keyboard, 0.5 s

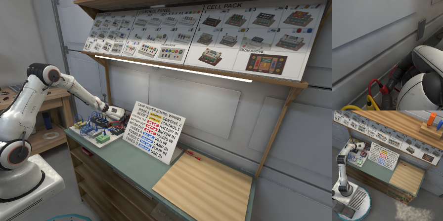R -341 614 1174, 10 80 60, 99 -1 -14, 0, tips 24 52 154, 26 78 157, 9 64 89, -15 61 79, -31 60 72. Base. Camera 662, 3 40 91, 100 -6 0

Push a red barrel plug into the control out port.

> a4 r30 s25 i1 thumb -2 -7 4 index -2 7 4 middle 0 0 -1
